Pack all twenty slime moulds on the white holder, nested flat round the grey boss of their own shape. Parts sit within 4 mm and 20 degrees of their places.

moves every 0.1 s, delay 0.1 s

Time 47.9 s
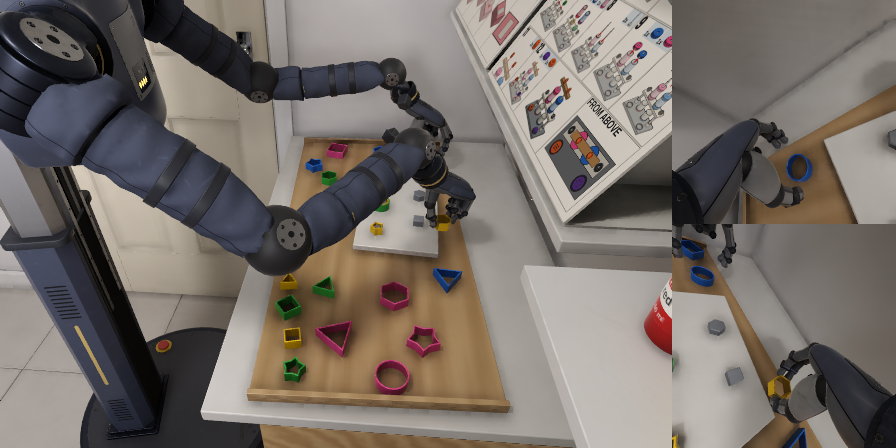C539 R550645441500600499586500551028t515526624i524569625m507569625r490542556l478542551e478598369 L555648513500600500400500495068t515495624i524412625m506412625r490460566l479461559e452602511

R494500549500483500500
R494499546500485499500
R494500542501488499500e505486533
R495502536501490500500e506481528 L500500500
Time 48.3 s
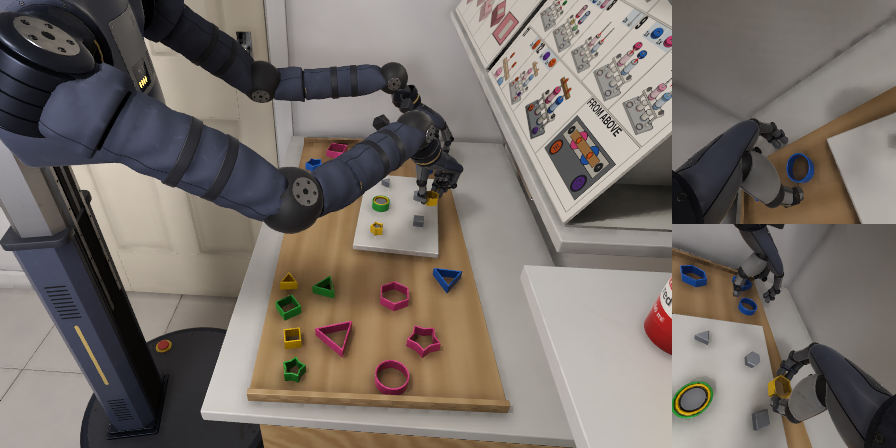C539 R548645460500600499573500569028t515526624i524569625m507569625r490543556l478542551e480594382 L556650513500600500400500494068t515495624i524412625m506412625r490460566l479461559e452602511

R497503529501493500500e506480525
R498507520500495500500e502485521
R498509512500497500500e500491515
R499506505e500496507
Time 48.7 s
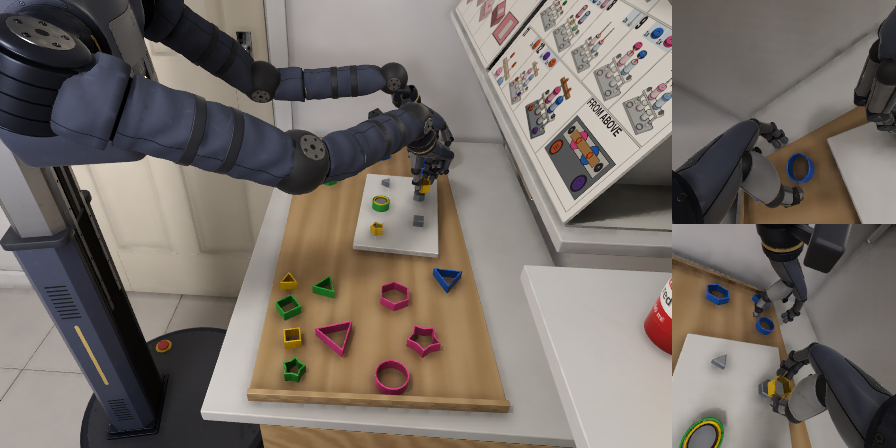C539 R546648474500600499563501577028t515526624i524569625m507569625r490543556l478542551e482585395 L556650513500600500400500494068t515495624i524412625m506412625r490460566l479461559e452602511

hold
hold
hold
R499500499501498500500
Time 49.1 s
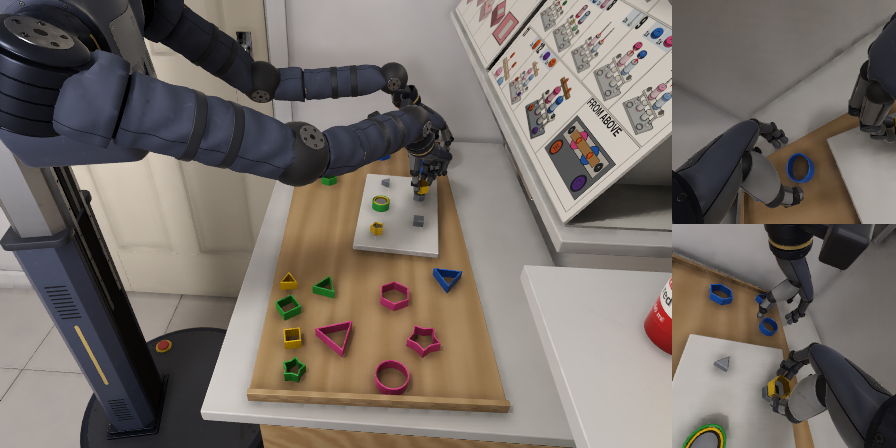C539 R546649474500600500563500577028t515526624i524569625m507569625r490543556l478542551e482585395 L556650513500600500400500494068t515495624i524412625m506412625r490460566l479461559e452602511

R497501499502497500500
R498503499501498500500e502499495
R499504499e503496499
R500503500e501497501
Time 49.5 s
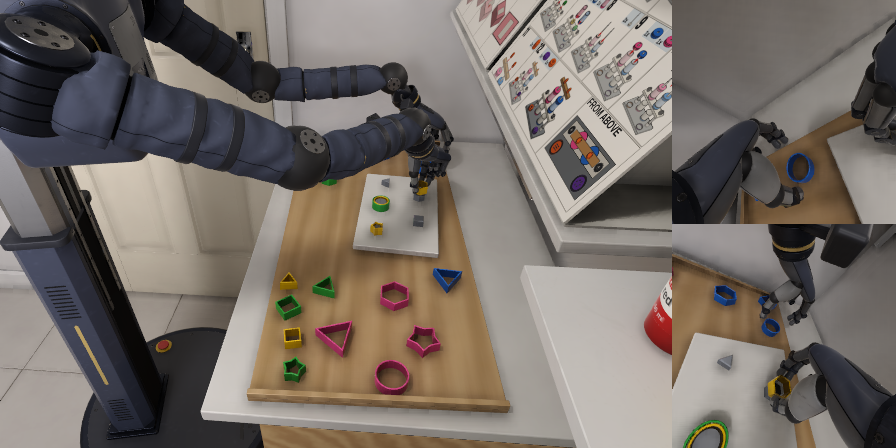C539 R546650474500600502561499579028t515526624i524569625m507569625r490543556l478542551e482585394 L556650513500600500400500494068t515495624i524412625m506412625r490460566l479461559e452602511

R500503501e500498501
R499505501e500498502
R499506499e500499502
R500507499e499499503
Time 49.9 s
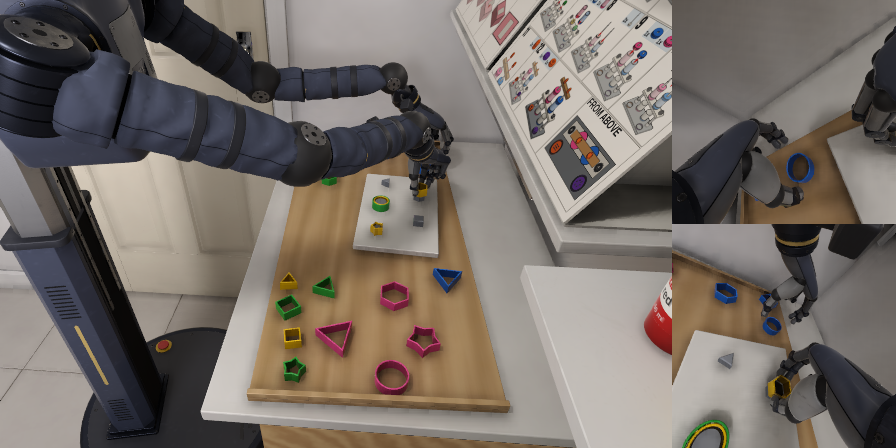C539 R545652474500600501561499579028t515526624i524569625m507569625r490543556l478542551e483584394 L556650513500600500400500494068t515495624i524412625m506412625r490460566l479461559e452602511

R500507500e499499504
R500505500e500499503
R500503500e500499502
Re500499501
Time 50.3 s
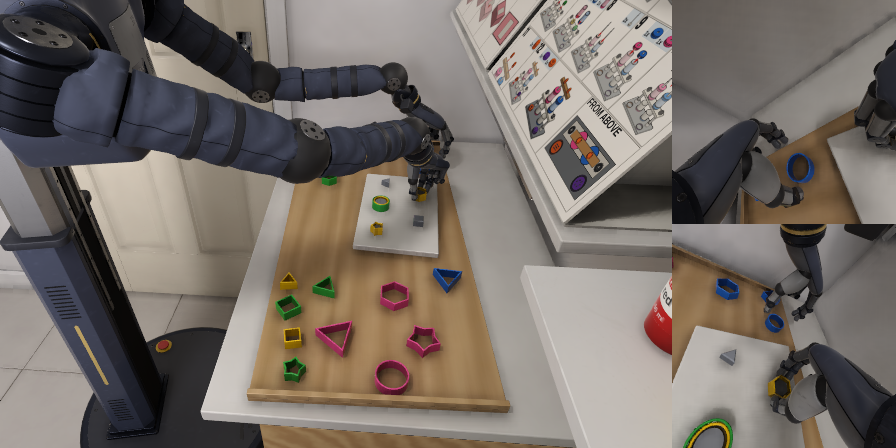C539 R546654474500600501561499579028t515526624i524569625m507569625r490543556l478542551e482583396 L556650513500600500400500494068t515495624i524412625m506412625r490460566l479461559e452602511

hold
hold
Rt500508498i500496499m499497499 L500509500t500496500i499505500m500504500
Rt500503500i500499500m500499500 L500518500t500495500i499506500m500505500
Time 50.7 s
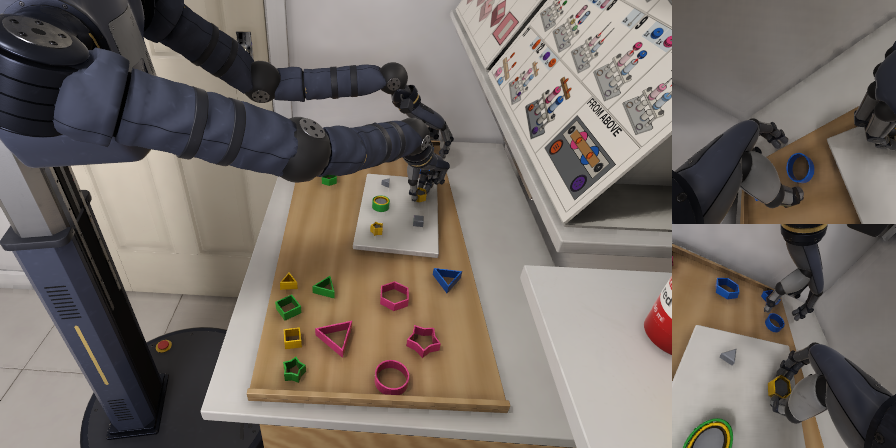C539 R546654474500600501561499579028t515526624i524569625m507569625r490543556l478542551e482583396 L556651513500600500400500494066t515494624i524413625m506412625r490460566l479461559e452602511

R500499500t500499500i500501500m500501500 L500520499t500495500i500506500m500505500
R500498500t500498500i500502500m500502500 L500517499t500495500i500505500m500505500
R500490500t500497500i500503500m500503500 L500510500t500496500i500505500m500505500
R499481499t500496500i500504500m500504500 Lt500496500i500505500m500505500
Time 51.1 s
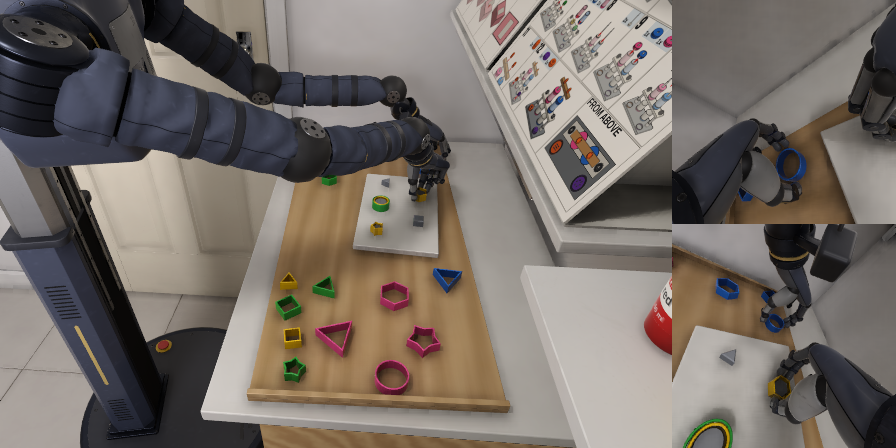C539 R546654474500600501561499579032t515524625i524571625m506571625r490543556l478542551e482583396 L556658513500600500400500494054t515488624i524420625m506418625r490460566l479461559e452603509

R492479492500498500500t500494500i500504500m500504500r500498504l501498503e512492471 Lt500496500i500505500m500505500
R482482482500496500500l500499503e514494456 Lt500496500i500505500m500505500
R472490472500494500500r500498507l501498505 Lt500496500i500505500m500505500
R464497466500492501500t500499500r500500504l500499503 Lt500501500i500499500m500505500
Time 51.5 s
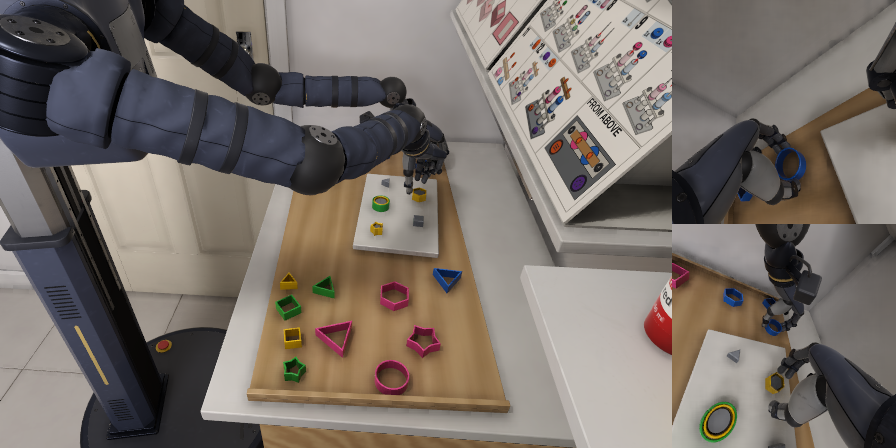C539 R539645467501600501556498583042t515518625i524575625m507575625r490541560l478540554e488581377 L556658513500600500400500494044t515485625i524426625m506426625r490460566l479461559e452603509

R460500462500490501500r500500502 Li500499500m500505500
R459500461500489501500r500500502l500500502 L499498500t500499500i500501500m501500500
R459501462500488501500e493499450 L499490500t500493499i500503499m500501499
R459501462499487501500r500500502e492495453 L499480499t500488499i499505500m500502499r500500497l500500498
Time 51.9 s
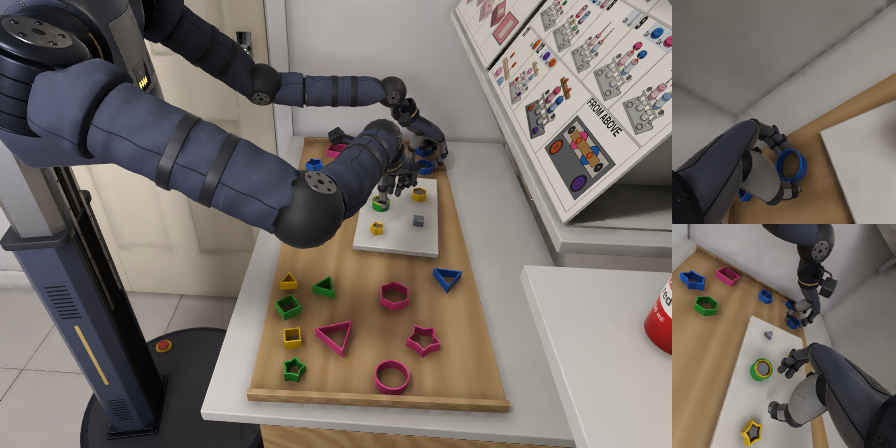C539 R523645453501600501545498589042t515518625i524575625m507575625r490541563l478540557e487583359 L556658513500600500400500494045t515486625i524426625m506427626r490460566l479461559e452603509

R459501461499487501500r500500502l500500502e489494455 L497473495500501500500t501486498i499506499m500505498l501500497
R459501461500487501500 L492472489500503500500t501488498r500500497
R459500461500486501500 L483480476500507500500i500508498m500507498r500500497l501499497
R459500462499486501500 L475491464499511501500i500507499r500500497
